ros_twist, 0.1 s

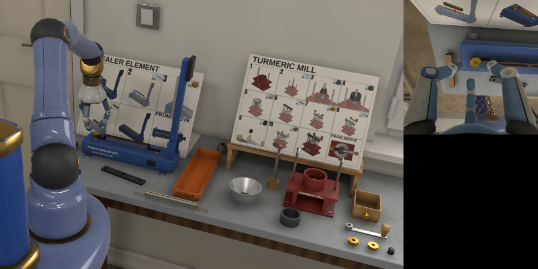R 565 190 106, 1 1 -100, -40 -91 -1, 36, tips 0 -26 147, 22 13 147, -23 13 146. Base. Camera -833 -613 947, 84 25 -47, 33 -94 9

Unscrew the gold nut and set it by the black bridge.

twist: {linear: {x: 0.021, y: -0.024, z: -0.043}, angular: {x: 0.02, y: 0.00, z: -0.48}}
gripper: {position: 0.036}
thumb: {thumb_x: 0.000, thumb_y: 0.000, thumb_z: 0.000}
index: {index_x: 0.000, index_y: 0.000, index_z: 0.000}
middle: {middle_x: 0.000, middle_y: 0.000, middle_z: 0.000}
cmd_vel: {linear: {x: 0.000, y: 0.000}, angular: {z: 0.00}}
